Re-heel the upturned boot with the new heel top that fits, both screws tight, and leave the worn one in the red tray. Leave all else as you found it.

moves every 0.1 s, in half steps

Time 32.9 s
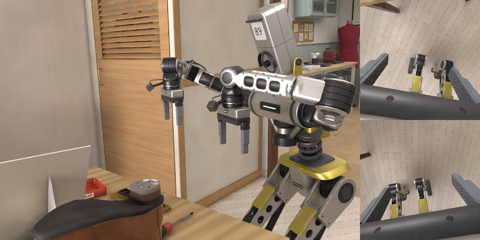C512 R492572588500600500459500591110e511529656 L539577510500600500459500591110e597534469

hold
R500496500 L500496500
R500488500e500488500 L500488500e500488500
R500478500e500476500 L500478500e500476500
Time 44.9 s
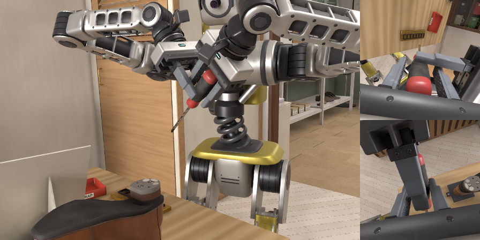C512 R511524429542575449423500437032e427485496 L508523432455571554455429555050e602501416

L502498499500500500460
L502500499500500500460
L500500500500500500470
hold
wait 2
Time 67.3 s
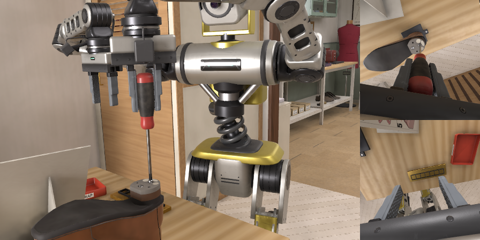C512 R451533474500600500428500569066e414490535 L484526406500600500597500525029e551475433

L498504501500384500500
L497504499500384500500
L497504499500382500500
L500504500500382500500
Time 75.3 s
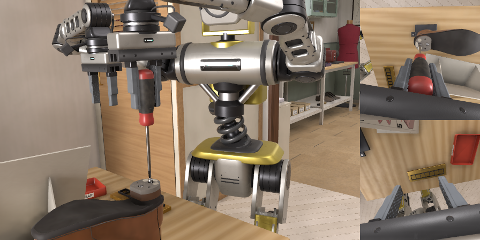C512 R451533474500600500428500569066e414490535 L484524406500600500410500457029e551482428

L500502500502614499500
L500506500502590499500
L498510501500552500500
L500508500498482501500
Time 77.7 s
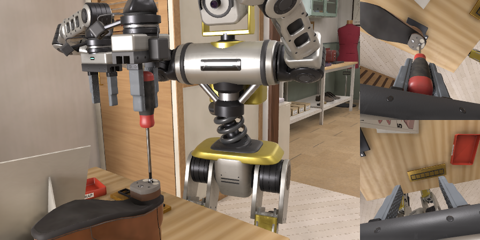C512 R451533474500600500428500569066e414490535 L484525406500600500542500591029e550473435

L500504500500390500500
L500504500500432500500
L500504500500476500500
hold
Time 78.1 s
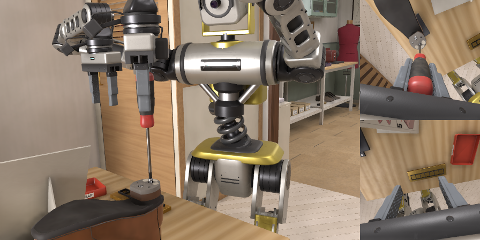C512 R451533474500600500428500569066e414490535 L484525406500600500502500600029e549471437

hold
L500498500500522500500
L500492500500548500500
L500490500502578499500
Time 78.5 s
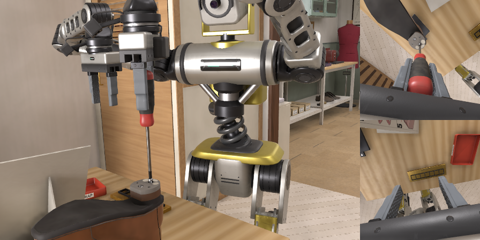C512 R451533474500600500428500569066e414490535 L484524406500600500527500596029e549472436

L500494500500604500500
L500500500500614500500
L500500500500616500500e502508492
L500500500500618500500
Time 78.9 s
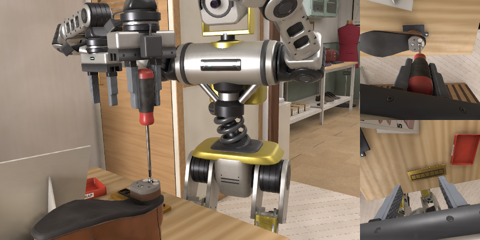C512 R451533474500600500428500569066e414490535 L484524406500600500591500542029e550474434

L500500500500618500500
L500500500500618500500
L500500500500616500500
L503500501500616500500
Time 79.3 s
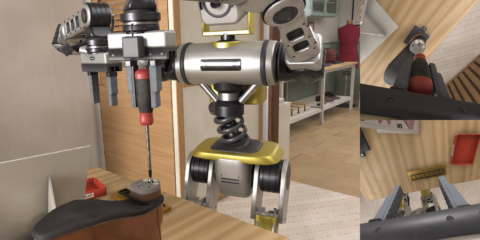C512 R451533474500600500428500569066e414490535 L484524406500600500590500455029e550477432

L502500499500618500500
L500500500500618500500
L500500500500618500500e500506496
L500498500500618500500
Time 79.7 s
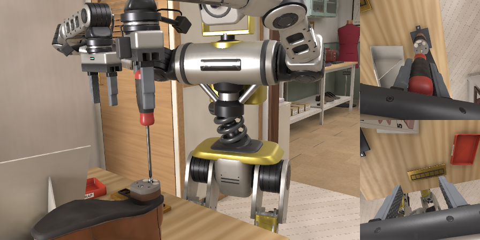C512 R451533474500600500428500569066e414490535 L484524406500600500521500402029e551479430

L499498498500616500500
L499500498500616500500
L500500500500618500500
L500500500500618500500
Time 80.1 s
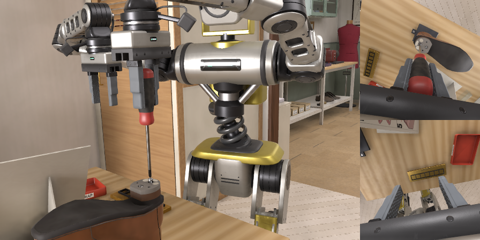C512 R451533474500600500428500569066e414490535 L484524405500600500446500416029e551481429

L500500500500618500500
L500500500502618499500
L498500501499612498500e496504500
L498506501500588500500
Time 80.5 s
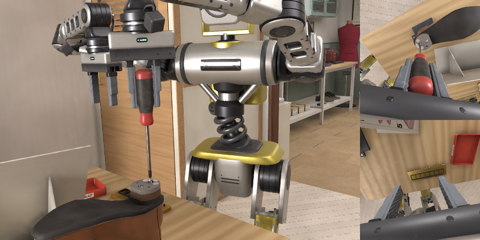C512 R451533474500600500428500569066e414490535 L484524405500600500400500496029e551483428

L500510500500552500500
L502510499500486500500
L500504500500424500500
L500504500500396500500
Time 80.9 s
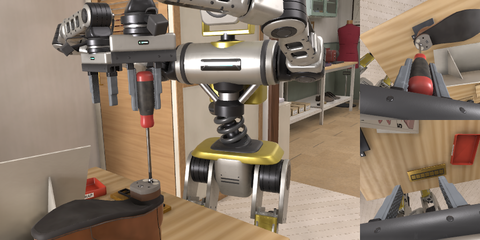C512 R451533474500600500428500569066e414490535 L484525405500600500404500474029e551484427

L500504500500392500500
L500504500500390500500e498488505
L500504500500390500500
L500504500500390500500
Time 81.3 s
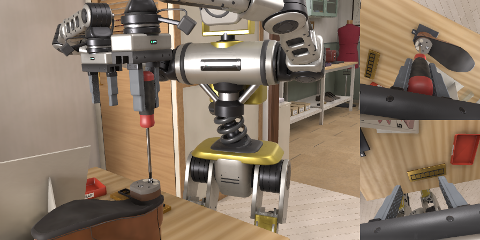C512 R451533474500600500428500569066e414490535 L484525406500600500453500412029e551482428

L500504500500390500500
L498504501500390500500
L498504501500390500500
L498504501500390500500
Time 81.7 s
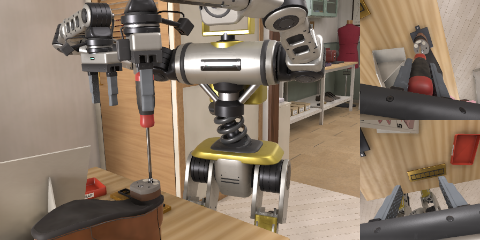C512 R451533474500600500428500569066e414490535 L484525406500600500532500405029e551480429

L500504500500390500500e499486510
L500504500500390500500
L498504501500390500500
L498504501500390500500
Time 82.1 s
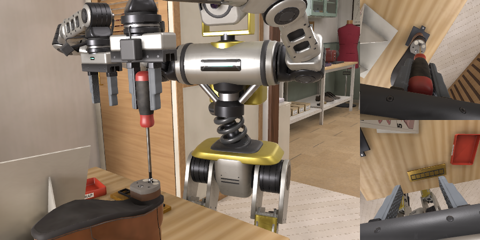C512 R451533474500600500428500569066e414490535 L484525406500600500591500459029e551477431

L498504501500390500500
L498504501500390500500
L499504498500390500500
L499504498500390500500
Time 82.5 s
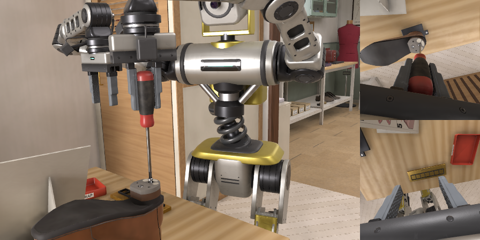C512 R451533474500600500428500569066e414490535 L484525406500600500592500538029e550475433

L499502498500396500500e495486512
L500502500500434500500
hold
hold
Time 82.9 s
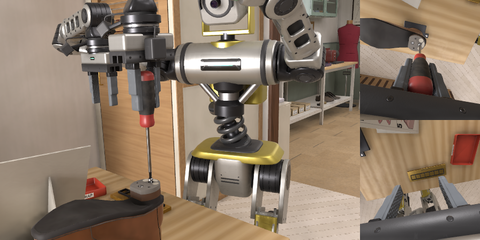C512 R451533474500600500428500569066e414490535 L484525406500600500571500571029e550473434

hold
L500496500
L500488500500508500500
L500486500500548500500
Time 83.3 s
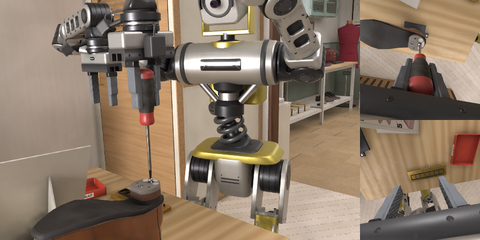C512 R451533474500600500428500569066e414490535 L484524406500600500572500569029e550473435

L500492500500592500500
L498496496500612500500
L495496496500614500500
L494498494500614500500
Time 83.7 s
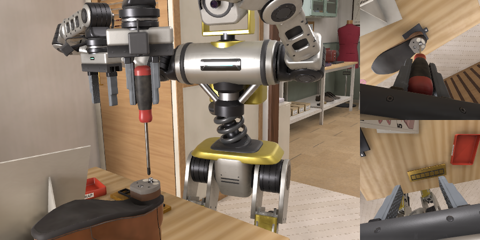C512 R451533474500600500428500569066e414490535 L483522405500600500599500488029e550476433

L494498494500616500500
L494498494500616500500
L494498494500614500500
L494500494500614500500
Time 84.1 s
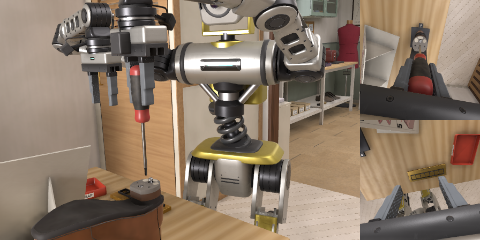C512 R451533474500600500428500569066e414490535 L482522404500600500563500422029e547480432

L493500492500616500500
L493500492500616500500e485508506
L494500494500616500500e486506508
L494498494498616501500
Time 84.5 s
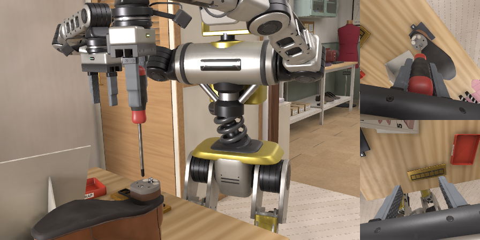C512 R451533474500600500428500569066e414490535 L481522402500600500469500405029e544482433

L494500494500616500500
L493500495500616500500
L494502497500616500500
L496504497500614500500
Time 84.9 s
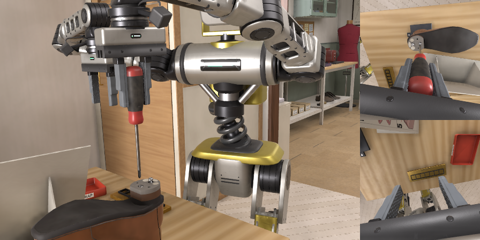C512 R451533474500600500428500569066e414490535 L479522401500600500407500463029e542484434

L500506500500614500500
L500506500499616498500
L500504500500616500500
R500500500 L498506501500616500500
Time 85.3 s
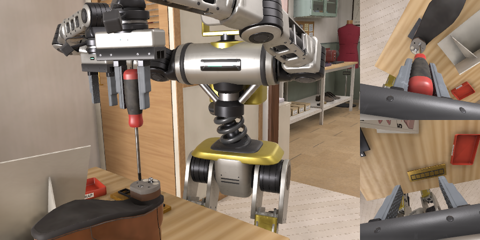C512 R451533474500600500428500569066e414490535 L479524401500600500412500548029e541486433

L500506500500608500500
L500504500500566500500
L500500500500522500500
L500498500500504500500
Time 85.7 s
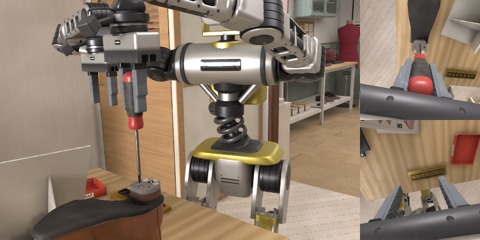C512 R451533474500600500428500569066e414490535 L479524401500600500438500579029e542487432

hold
hold
L500504500500496500500
L500508500500492500500
L500514500
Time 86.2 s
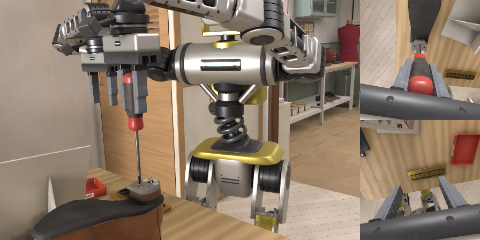C512 R451533474500600500428500569066e414490535 L479525401500600500436500577029e542487432

L500516500500490500500
L502510499500450500500
L500504500500408500500
L500504500500390500500e501492502
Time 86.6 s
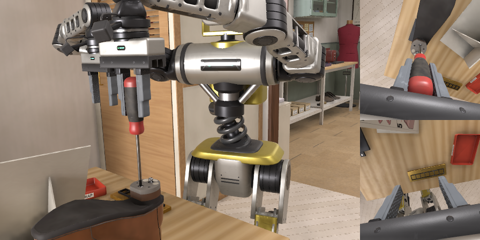C512 R451533474500600500428500569066e414490535 L479527401500600500413500549029e543487431

L500504500500386500500
L500504500500384500500
L500504500500384500500
L500504500500384500500
